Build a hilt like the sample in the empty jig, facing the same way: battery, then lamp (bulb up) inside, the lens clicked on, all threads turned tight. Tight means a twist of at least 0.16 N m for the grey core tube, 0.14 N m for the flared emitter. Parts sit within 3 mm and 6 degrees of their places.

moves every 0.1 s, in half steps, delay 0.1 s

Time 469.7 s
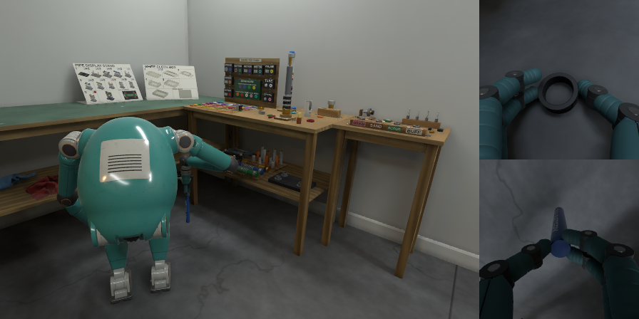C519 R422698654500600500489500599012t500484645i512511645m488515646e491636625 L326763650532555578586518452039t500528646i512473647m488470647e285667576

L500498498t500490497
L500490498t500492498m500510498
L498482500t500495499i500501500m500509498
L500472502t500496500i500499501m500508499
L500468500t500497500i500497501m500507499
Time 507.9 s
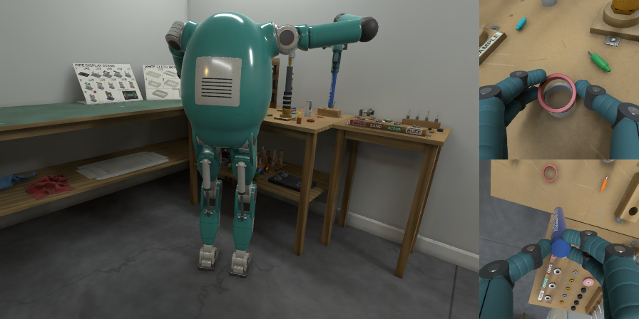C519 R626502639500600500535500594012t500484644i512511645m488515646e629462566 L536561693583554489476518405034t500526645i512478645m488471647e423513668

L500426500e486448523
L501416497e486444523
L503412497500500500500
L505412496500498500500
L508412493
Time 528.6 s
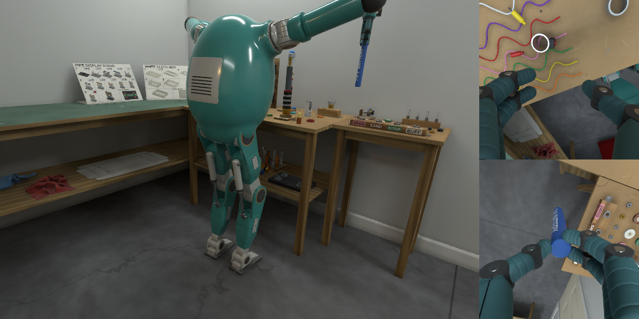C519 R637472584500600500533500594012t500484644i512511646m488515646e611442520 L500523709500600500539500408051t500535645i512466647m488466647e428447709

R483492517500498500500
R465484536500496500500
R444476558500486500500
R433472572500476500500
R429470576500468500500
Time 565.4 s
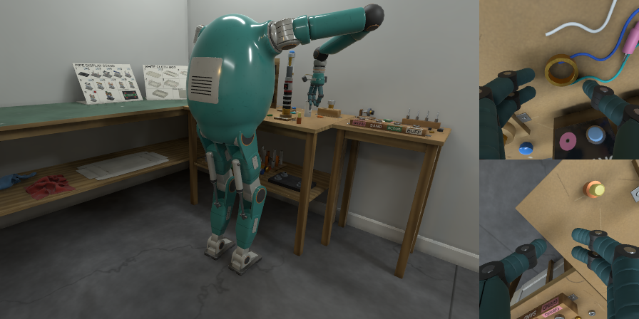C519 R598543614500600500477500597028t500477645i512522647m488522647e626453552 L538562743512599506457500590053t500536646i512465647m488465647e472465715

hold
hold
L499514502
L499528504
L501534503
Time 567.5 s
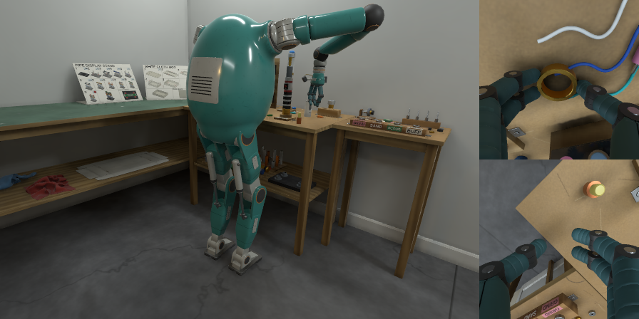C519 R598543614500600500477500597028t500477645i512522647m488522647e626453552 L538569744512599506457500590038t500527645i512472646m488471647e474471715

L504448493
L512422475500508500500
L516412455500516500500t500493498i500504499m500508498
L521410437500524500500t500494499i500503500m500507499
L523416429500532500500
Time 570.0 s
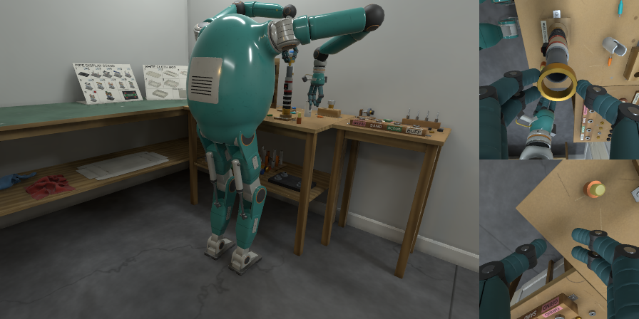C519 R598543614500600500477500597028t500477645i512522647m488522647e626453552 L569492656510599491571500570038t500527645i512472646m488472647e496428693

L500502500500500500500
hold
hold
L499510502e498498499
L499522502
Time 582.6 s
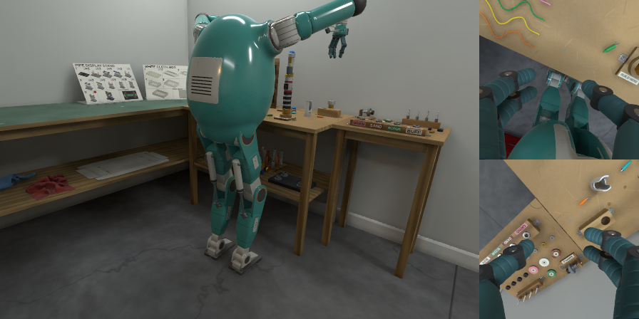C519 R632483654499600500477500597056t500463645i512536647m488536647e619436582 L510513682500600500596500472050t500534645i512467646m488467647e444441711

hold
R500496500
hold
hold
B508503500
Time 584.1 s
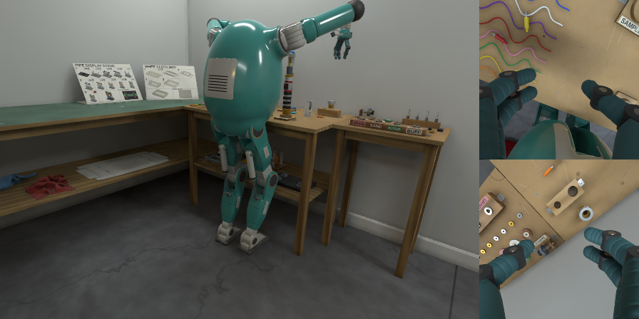C519 R650483692500600500478500597056t500463645i512536647m488536647e633436619 L525513720500600499596500472050t500534645i512467646m488467647e458442748

hold
hold
hold
hold
hold
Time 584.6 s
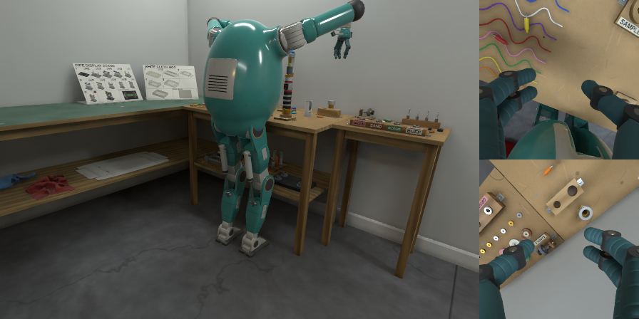C519 R650483691500600500478500597056t500463645i512536647m488536647e633436620 L525513719500600500596500472050t500534645i512467646m488467647e458442749

hold
hold
hold
L523506491500498500500
L548514479500496500500
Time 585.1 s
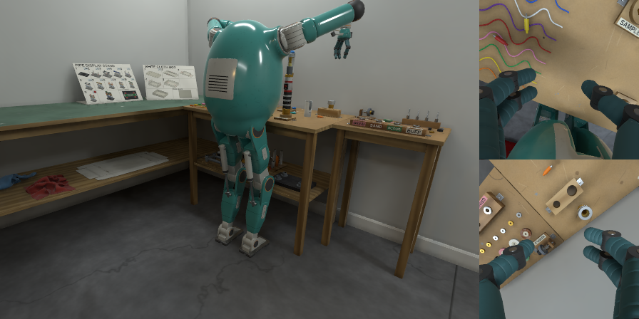C519 R650483692500600500478500597056t500463645i512536647m488536647e633436620 L525513720500600500596500472050t500534645i512467646m488467647e458442749

L573522467500488500500
L590526459500478500500
L599528456500470500500e622508491
L602528456501464498500e619508481
L602528456501462498500e614512473
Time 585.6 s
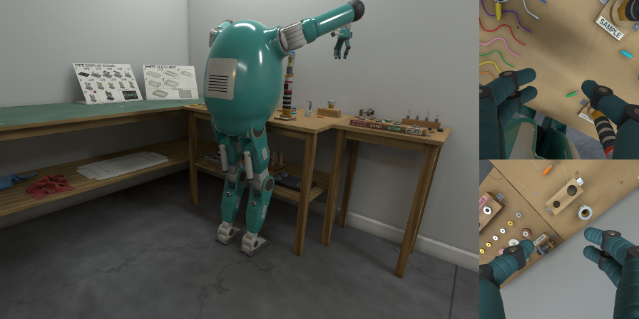C519 R650483692500600500478500597056t500463645i512536647m488536647e633436620 L544519711499600500599501487050t500534645i512466646m488467647e483444749

L598530455499462497500e606518468
R500498500 L597526457499464497500e599518460
L598526458501464498500e595520453
L599528456501462498500e592524446
L601530454499462497500e588526441
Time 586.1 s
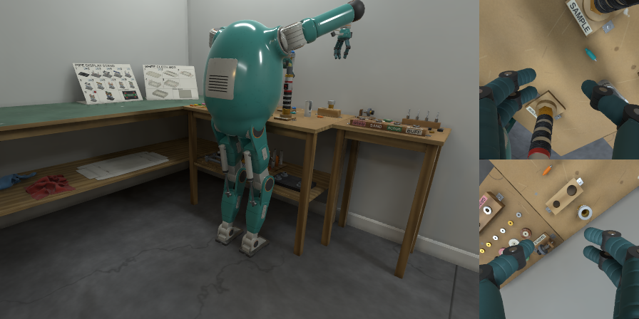C519 R650483692500600500478500597056t500463645i512536647m488536647e633436620 L571526700499600500598501521050t500534645i512466646m488467647e512449740

L598530455499464497500
L598530458499464497500
L596534458501468498500
L587540460500474500500
L565542471500484500500
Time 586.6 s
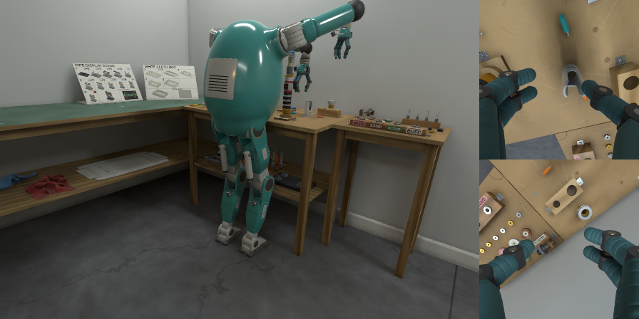C519 R650483692500600500478500597056t500463645i512536647m488536647e633436620 L598534688499600500585501552051t500534645i512466646m488467647e534457721

L539536485
L518522495
L506508499499500497500
hold
hold
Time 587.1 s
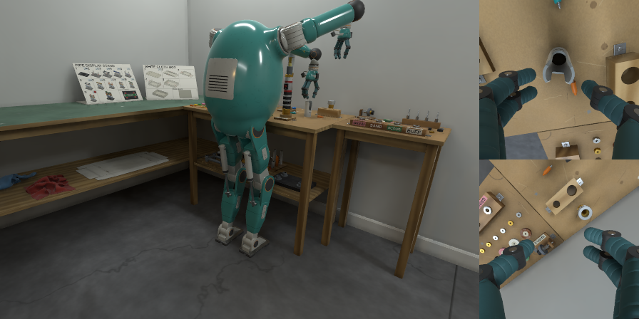C519 R650483692500600500478500597056t500463645i512536647m488536647e633436620 L608542684499600500581501558051t500534645i512466646m488467647e542465711

L499520502
L499542504
L498550503
L498542503
L500526500501500498500
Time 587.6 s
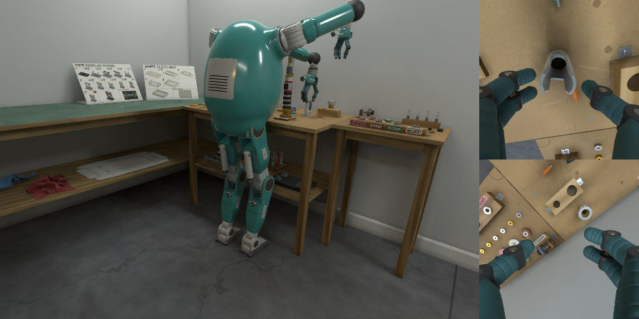C519 R650483692500600500478500597056t500463645i512536647m488536647e633436620 L607549685500600500581501558051t500534645i512466646m488467647e542469711

hold
hold
Lt500496500i500504500m500505500
Lt500490500i500510500m500506500
Lt500495500i500510500
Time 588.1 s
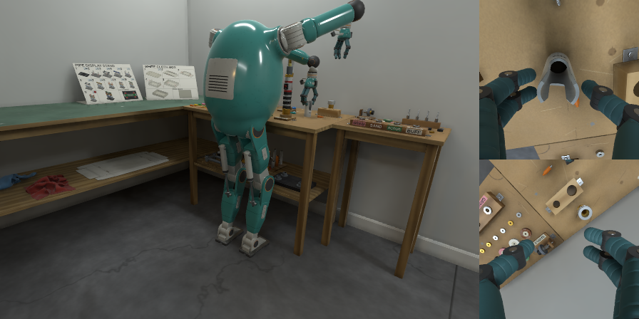C519 R650483692500600500478500597056t500463645i512536647m488536647e633436620 L607552684500600500581500558049t500534645i512467646m488468647e542471711

Lt500495500i500505500m500506500
Lt500499500i500500499m500502500
Lt500495499i500502499m500503499
Lt500493498i500504499m500504498
hold
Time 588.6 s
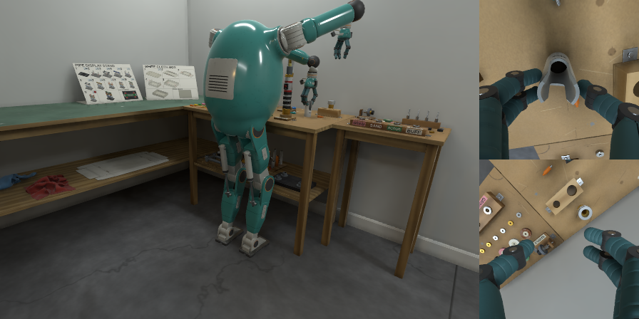C519 R650483692500600500478500597056t500463645i512536647m488536647e633436620 L607552685500600500581500558037t500527646i512473646m488474647e542471711

L500496500t500493498i500505499m500505499
L500478500
L500452500500502500500t500494499
L497424498500508500500
L493404496500516500500
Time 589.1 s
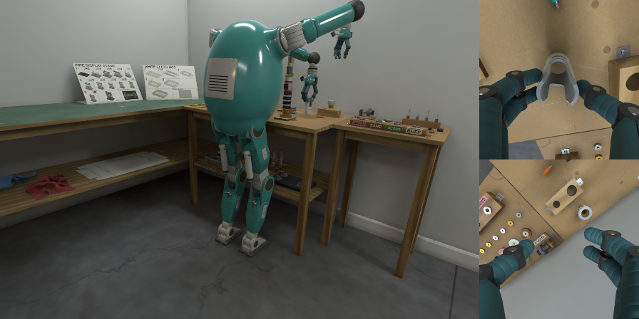C519 R650483692500600500478500597056t500463645i512536647m488536647e633436620 L607545685500600500582500557036t500526645i512474646m488474647e541468711

L490398493499524502500
L488400489499532502500t500493498i500506499
L483406486502536501500t500492498m500506499
L478410483502536501500t500491498i500507499m500507499
L473412479499536502500
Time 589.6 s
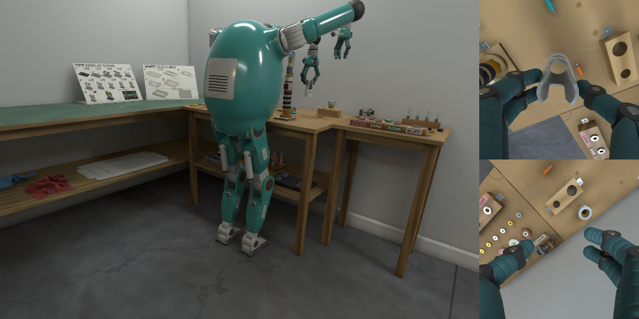C519 R650483692500600500478500597056t500463645i512536647m488536647e633436620 L604519682501600501594499534035t500526645i512474646m488474647e538452714

L469414474499536502500m500507498
L462420470499536502500
L457422467499536502500
L456426465500536500500
L454426464500536500500
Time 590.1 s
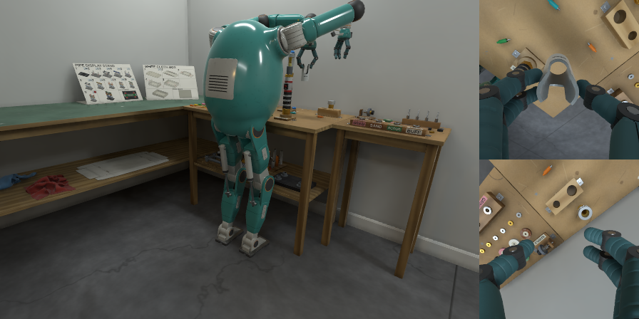C519 R650483692500600500478500597056t500463645i512536647m488536647e633436620 L594497674500600500600500501035t500526646i512474647m488474647e533440715

L454424464501536503500
L455424463501536503500
L455426463499536502500
L454426464499536502500
L454426464500536500500
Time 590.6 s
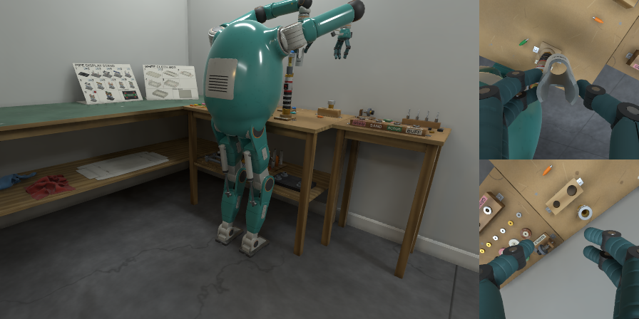C519 R650483692500600500478500597056t500463645i512536647m488536647e633436620 L582476664500600500594500467035t500526646i512474647m488474647e528429714

L454428464500534500500
L454440462499530502500
L454458462501526503500
L461500469502518501500
L473536479500512500500
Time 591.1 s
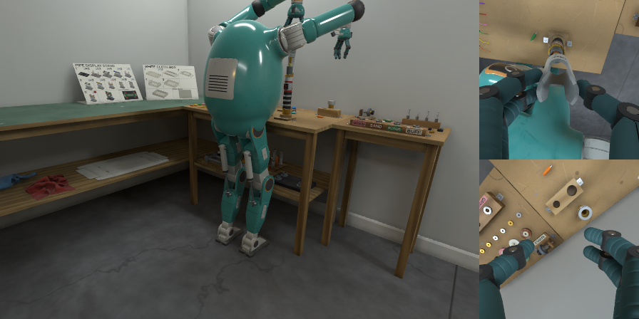C519 R650483692500600500478500597056t500463645i512536647m488536647e633436620 L569461655500600500582500442035t500526646i512474647m488474647e525421711

L486550488t500494498i500505499m500504499
L494546494499504502500
L498528499
hold
hold
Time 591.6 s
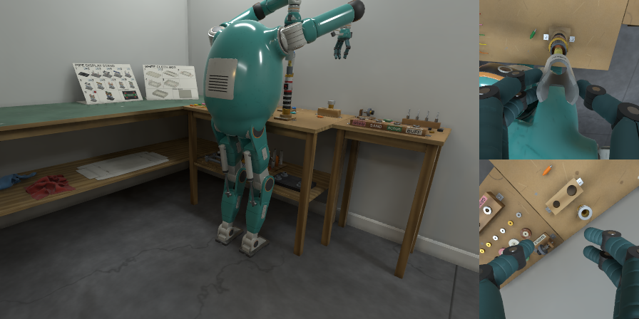C519 R650483692500600500478500597056t500463645i512536647m488536647e633436620 L567471652500600500579500438035t500526645i512474647m488474647e526425713

hold
E498500
E481501
E452502
E421504
E404505
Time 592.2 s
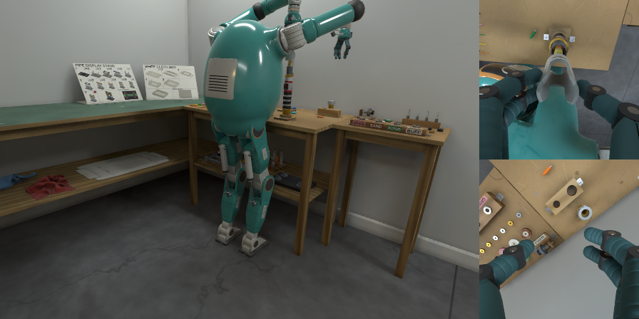C519 R650483692500600500478500597056t500463645i512536647m488536647e633436620 L567471653500600500579500438035t500526645i512474647m488474647e526425713

E408506
E434504
hold
hold
hold
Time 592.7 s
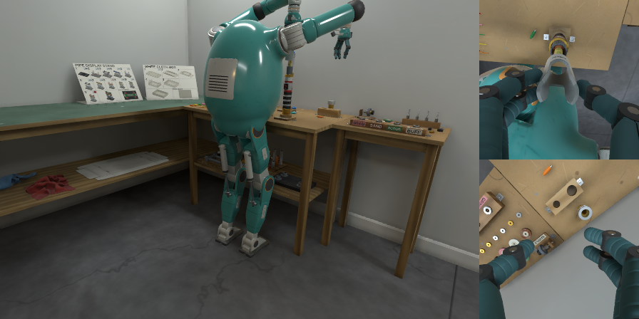C519 R650483692500600500478500597056t500463645i512536647m488536647e633436620 L567471653500600500579500438035t500526645i512474647m488474647e526425713

hold
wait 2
L505510507500496498500
L509522513500492496500
L510528517500492496500
L511526515500492498500
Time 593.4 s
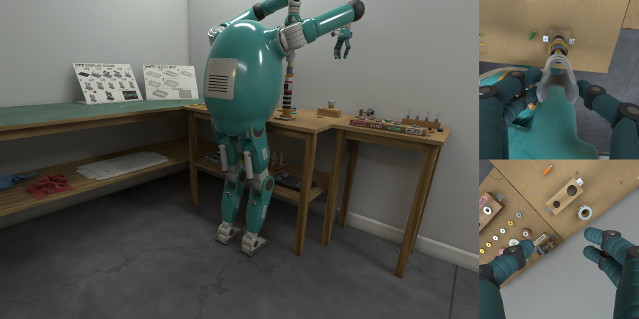C519 R650483692500600500478500597056t500463645i512536647m488536647e633436620 L567474654501600500581499441035t500526645i512474647m488474647e526426714

L505524509
L502526502
L500538500
L500550500
L502548500500500498500
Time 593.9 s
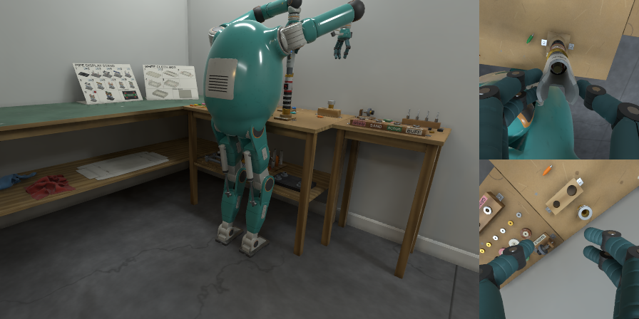C519 R650483692500600500478500597056t500463645i512536647m488536647e633436620 L569482656502600501583499444035t500526645i512474647m488474647e527430717

L500534500t500496499i500504499m500503500
L500518500t500499500i500501500m500501500
Lt500501500i500499500m500499500
Lt500502500i500498500m500498500
Lt500503500i500497500m500497500
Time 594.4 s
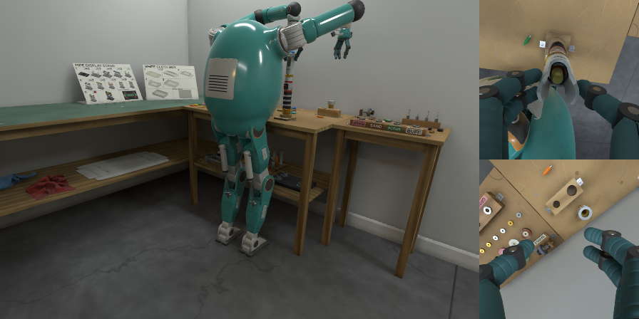C519 R650483692500600500478500597056t500463645i512536647m488536647e633436620 L569489656503600501583498444038t500528646i512473647m488473647e528433718

Lt500503500i500496500m500496500
Lm500497500
Lt500502500
R500504502 L500496500
R499520508500498500500 L500478500
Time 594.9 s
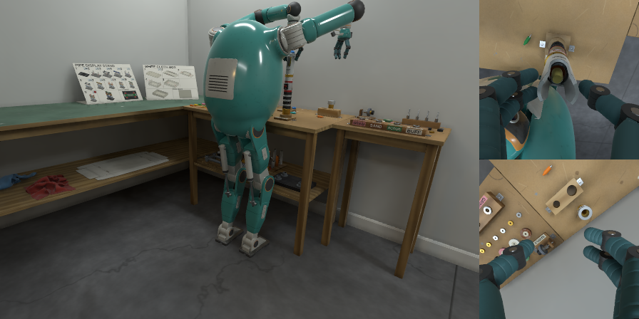C519 R650483692500600500478500597056t500463645i512536647m488536647e633436620 L569489656503600501583498444045t500531646i512469647m488469647e528433718

R500540518500494500500 L498458500
R501564528500486500500 L496448504
R503582536500476500500 L489450513t500499500i500501500m500501500
R502594540500470500500e503542536 L470454535500496502500t500496499i500504499m500504499
R502594540500466500500e498542540 L450460559500492502500t500499500i500502500m500502500e441478545
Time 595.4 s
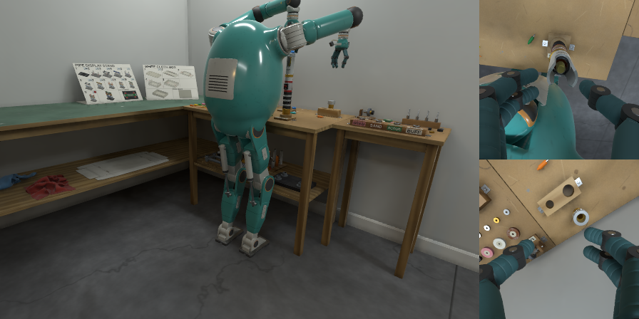C519 R650498698499600500465500594056t500463645i512536647m488536647e634442625 L567478658503600501583498444045t500531646i512469647m488469647e525429718

R502594542500464500500e496548542 L437466572500484500500
R500594542502464500500e494552544 L432472578500478500500i500499500
R502596540502466500500 L432478580500476502500
R504592539502466498500 L432476580500474502500
R503594536500468498500 L430480580500474502500
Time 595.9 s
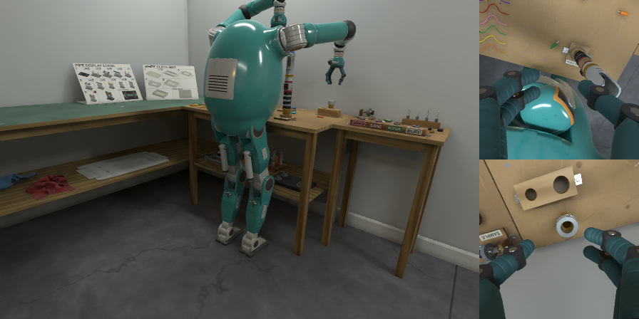C519 R651524709499600500437499578056t500463645i512536647m488536647e633455636 L550470677502600501591498459043t500530645i512470646m488471647e506425732

R501588532500472500500 L430478580500474502500
R500568522500484500500 L430478580500472502500
R501548510500494498500 L432480578500472502500
R500524504502498498500 L432480578500474502500
L430480580500474502500
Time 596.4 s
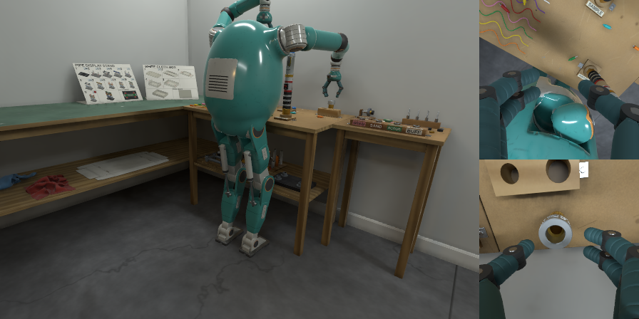C519 R651542715500600499425500566056t500463645i512536647m488536647e628469646 L531465699501600501599499483043t500530645i512470646m488471647e479427743

L430478580500472500500e395512502
L430480580500472500500e398512494
Re498494504 L430480580500474502500e407514489
L430480580500474502500e410506477
L430478580502474502500e416504474
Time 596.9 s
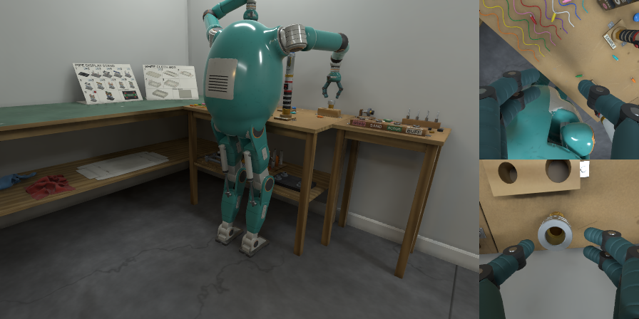C519 R651542715500600500425500566056t500463645i512536647m488536647e629469646 L512459720501600500600499508043t500530646i512470646m488471647e451432743

L432480578500474502500e430510477
L437482572500480502500e440504472
Re500498500 L441482569502486500500e442488460
L450484555502492500500e453482461
R498508496 L462492543e472488473
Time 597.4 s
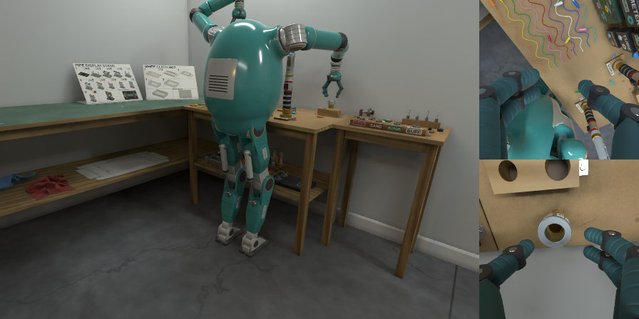C519 R651542716500600500425500566056t500463645i512536647m488536647e628468646 L495454739501600500596499526043t500530646i512470646m488471647e432431735

R504494502500500500500 L475490526e484490482
Le493494491
hold
hold
hold
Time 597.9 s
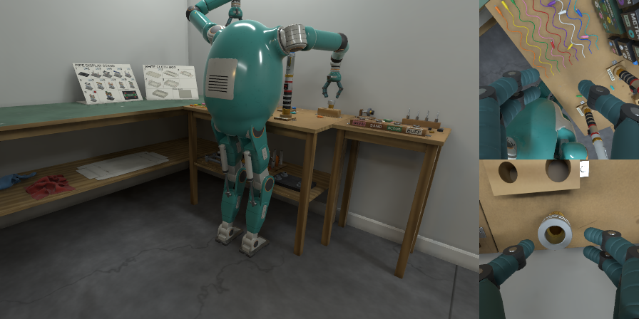C519 R651542716500600500425500566056t500463645i512536647m488536647e628469646 L491453744500600500596500527043t500530646i512470646m488471647e427430731

L500500500
R500504498
R505520494
R509536491
R507542493
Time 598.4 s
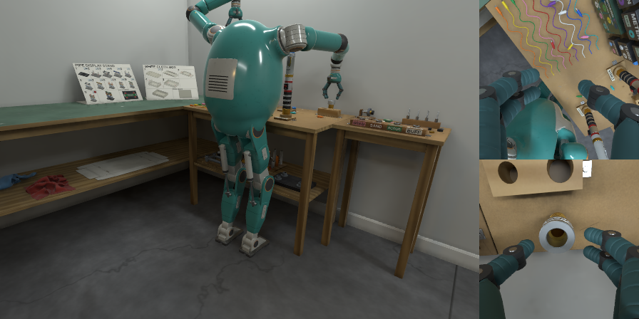C519 R652545715500600500425500566056t500463645i512536647m488536647e628470646 L491453744500600500596500527043t500530646i512470646m488471647e427430731

R502538498
R500522500
hold
R500500500
Rt500505500i500495500m500495500
Rt500510500
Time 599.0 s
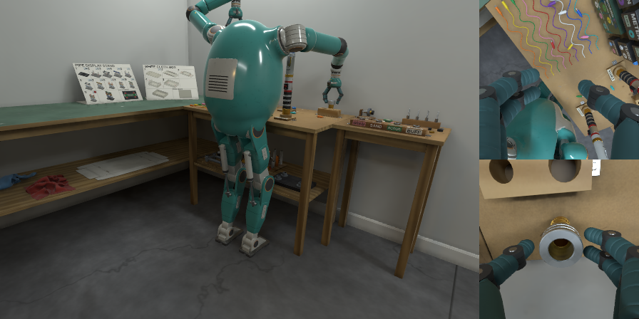C519 R652551714500600500425500566056t500463645i512536647m488536647e628474646 L491453744500600500596500527043t500530646i512470646m488471647e427430731

Rt500505500i500495500m500495500
Rt500505500i500495500m500494500
Rt500503500i500495500m500494500
Ri500499499m500498499
R500500500t500507498i500496499m500496499
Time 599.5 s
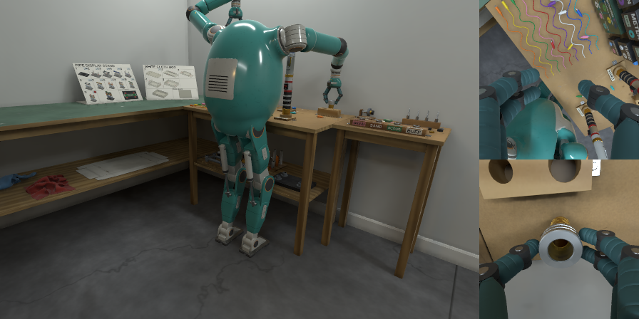C519 R652552714500600500425500566042t500470646i512529647m488529647e628475646 L491453744500600500596500527043t500530646i512470646m488471647e427430731

Rt500512497i500493498m500492498
R500496500t500513496i500491498m500490497
R498478500t500513496i500490498m500488497
R492454501500502500500t500511497i500491498m500489498
R478430500500508500500t500509498i500493499m500491499
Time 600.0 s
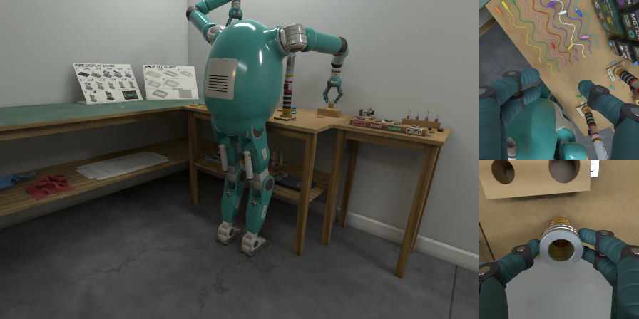C519 R652549714500600500425500566039t500473645i512528646m488529647e628474646 L491453744500600500596500527043t500530646i512470646m488471647e427430731

R462416498500512500500m500491498e512438481
R452412497500516500500t500511497i500491498m500490497e508434483
R446414499500520500500t500513496m500489497e504440484
R444416499500520500500i500490497m500489497e499446488
R444418499498520502500e495448491
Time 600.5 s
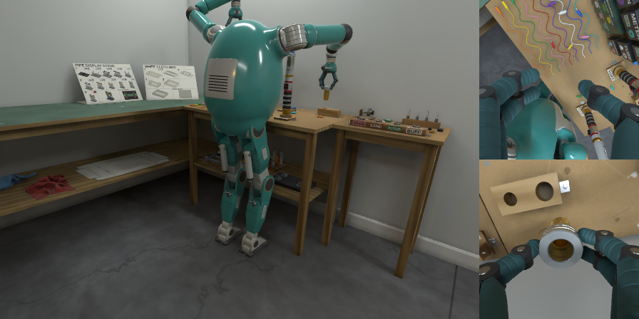C519 R640527714500600500435500576039t500472645i512528646m488529647e631459641 L491453744500600500596500527043t500530646i512470646m488471647e427430731

R444416499500520502500i500490498
R442418498500520500500
R444418499500518500500
R448422499500516500500
R462442498
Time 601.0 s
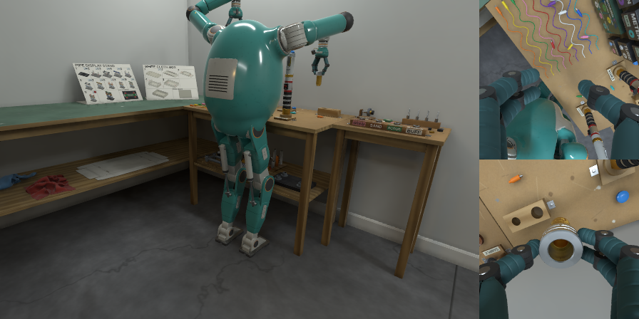C519 R625505713500600500449500586039t500472645i512528646m488529647e629446639 L491453744500600500596500527043t500530646i512470646m488471647e427430731

R474460499500504502500
R488482501e494488503
R496494502e494490503
hold
hold
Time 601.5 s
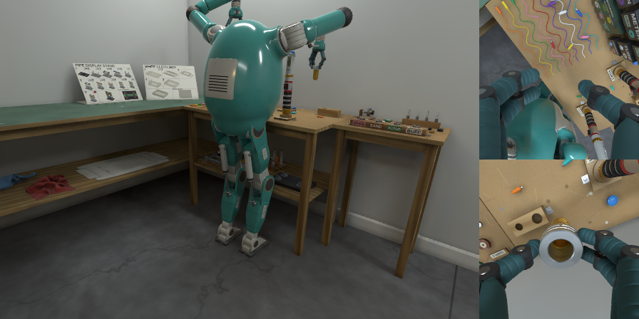C519 R621498713500600500452500588039t500472645i512528646m488529647e627440639 L491453744500600500596500527043t500530646i512470646m488471647e427430731

B500500499
B498500493
B496499483
B494498471
B492498460
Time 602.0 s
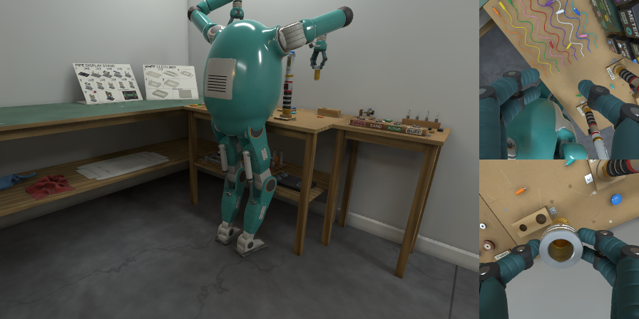C519 R623498709500600500455500589039t500472645i512528646m488529647e626440635 L494453744500600500597500524043t500530646i512470646m488471647e429430732

B490498450
B488498441
B486497433
B485497428
B484497424
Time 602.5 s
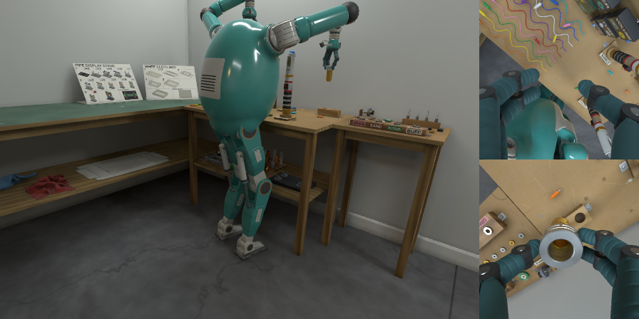C519 R633498678500600500474500597039t500472645i512528646m488529647e622440608 L515453739500600500600500503043t500530646i512470646m488471647e447429741

B484497421
B484497420
B484497421
B484497424
B485497428
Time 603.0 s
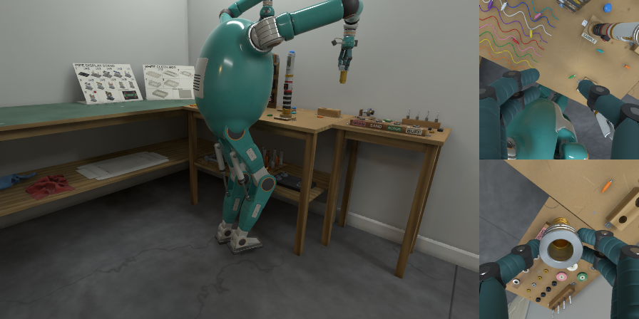C519 R637498633500600500503500600039t500472645i512528646m488529647e607440570 L542453726500600500596500474043t500530646i512470646m488471647e477429747

B487498435
B489498443
B490498452
B492498462
L500500500 B495499473
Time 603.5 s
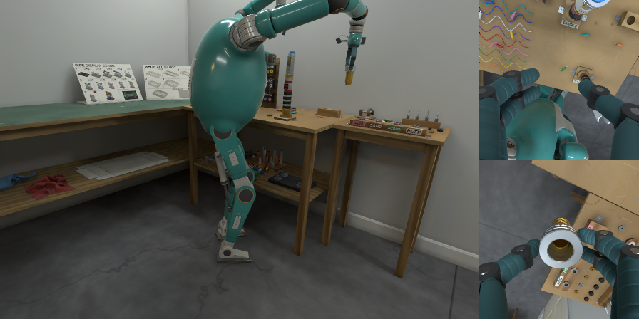C519 R631498600500600500525500597039t500472645i512528646m488529647e586440543 L558453711500600500589500453043t500530646i512470646m488471647e501429746

R500498500 B497499484
hold
hold
hold
hold
